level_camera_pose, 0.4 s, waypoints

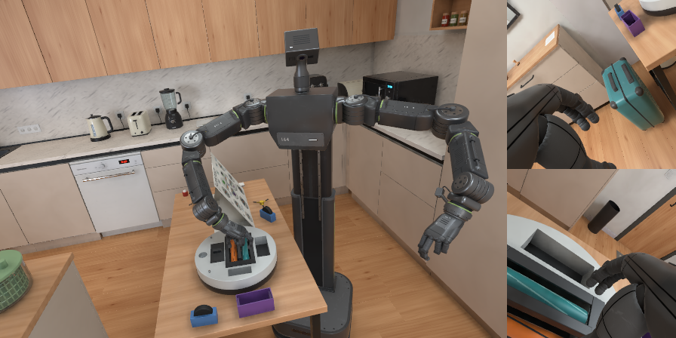R -129 702 882, 0 100 1, 100 0 -8, 60, tips 13 3 104, 20 76 105, 5 76 105, -9 34 55, -18 33 49. L 437 596 649, 0 100 0, 91 0 42, 45, tips 12 -10 105, 20 -68 106, 5 -68 105, -9 -34 55, -18 -33 50. Base. Camera 1661, -4 41 91, 99 11 0
R468676471500600501600500492060t500500500i500500500m500500500r500500500l500500500 L609649412500600500591500542045t500500500i500500500m500500500r500500500l500500500 B500500500

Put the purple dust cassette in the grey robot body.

R473675450500600500580500439060i500499499 L609649412500600500591500542046r500500499
